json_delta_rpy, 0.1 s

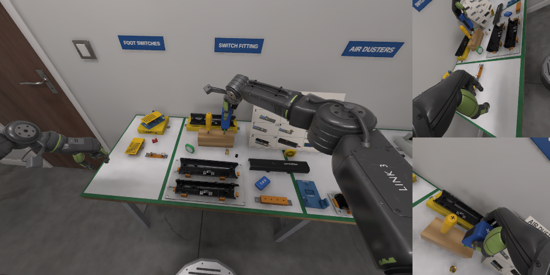R 701 -41 198, 3 4 -100, 100 -2 3, 36, tips 18 21 124, 20 72 126, 3 73 126, -13 63 121, -28 88 110. L 421 442 146, 0 1 -100, -63 77 1, 18, tips 15 -24 124, 15 -70 125, 6 -43 74, -10 -40 66, -22 -39 60. Base. Camera 106 9 630, 71 5 -71, 7 -100 0

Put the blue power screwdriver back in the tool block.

{"right": {"grip": 0.42, "thumb": {"thumb_x": 0.7, "thumb_y": -2.3, "thumb_z": 0.2}, "index": {"index_x": 0.1, "index_y": 2.7, "index_z": 0.1}, "middle": {"middle_x": -0.1, "middle_y": 2.6, "middle_z": 0.1}, "ring": {"ring_x": 0.0, "ring_y": 2.9, "ring_z": 0.2}, "little": {"little_x": -0.1, "little_y": 2.1, "little_z": -1.0}}}
